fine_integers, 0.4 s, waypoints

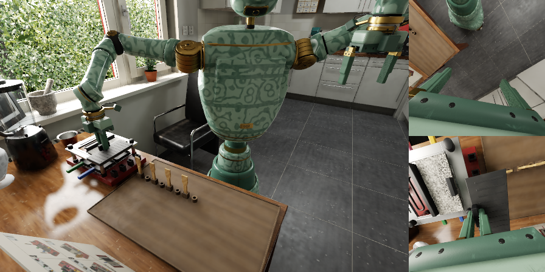R 222 -588 179, 0 -1 -100, 58 81 0, 12. L 404 232 454, 0 0 -100, 0 100 0, 110. Base. Camera 925 -272 595, -87 9 -49, 11 99 0
22173,-58849,17855,9605,29894,-78,1169,40425,23219,45389,-8,31393,-65,11000,0,0,0

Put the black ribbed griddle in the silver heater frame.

10412,-67648,18401,9644,29880,-84,0,40415,23226,45384,-8,31390,-61,11000,1,-2,-3
